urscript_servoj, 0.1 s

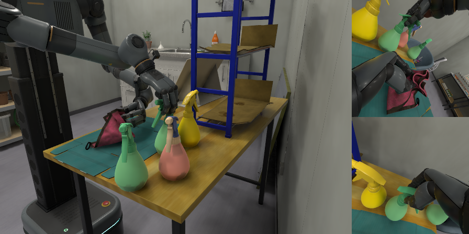R joints 68 26 -85 78 36 -57 95, 661 60 167, 0 18 -98, 99 -10 -2, 11, tips 17 29 123, 24 58 126, 6 55 125, -13 50 118. L joints -9 21 -19 101 90 -42 13, 453 34 97, -14 -98 -17, -98 11 19, 2, tips 14 -28 123, 23 -47 124, 6 -48 125, -12 -45 120. Torso joints 728. Base. Camera 1148 -534 413, -58 75 -34, 79 61 -1
servoj([1.1893, 0.4460, -1.4802, 1.3667, 0.6278, -0.9996, 1.6611]) # right
rq_move(226) # right
set_thumb([0.017, 0.029, 0.123]) # right
set_index([0.024, 0.058, 0.126]) # right
set_middle([0.006, 0.055, 0.125]) # right
set_ring([-0.013, 0.050, 0.118]) # right
servoj([-0.1513, 0.3746, -0.3330, 1.7596, 1.5791, -0.7334, 0.2210]) # left
rq_move(249) # left
set_thumb([0.014, -0.028, 0.123]) # left
set_index([0.023, -0.047, 0.124]) # left
set_middle([0.006, -0.048, 0.125]) # left
set_ring([-0.012, -0.045, 0.120]) # left
set_torso([0.728])
set_base([0.000, 0.000, 0.0000])

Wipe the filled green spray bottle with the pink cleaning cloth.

servoj([1.1828, 0.4384, -1.4827, 1.3559, 0.6204, -0.9932, 1.6654]) # right
rq_move(255) # right
set_thumb([0.021, 0.065, 0.107]) # right
set_index([0.022, 0.035, 0.116]) # right
set_middle([0.006, 0.046, 0.120]) # right
set_ring([-0.013, 0.046, 0.116]) # right
servoj([-0.1502, 0.3736, -0.3330, 1.7563, 1.5819, -0.7353, 0.2184]) # left
rq_move(255) # left
set_thumb([0.019, -0.045, 0.118]) # left
set_index([0.022, -0.038, 0.119]) # left
set_middle([0.006, -0.043, 0.122]) # left
set_base([0.000, 0.000, 0.0004])
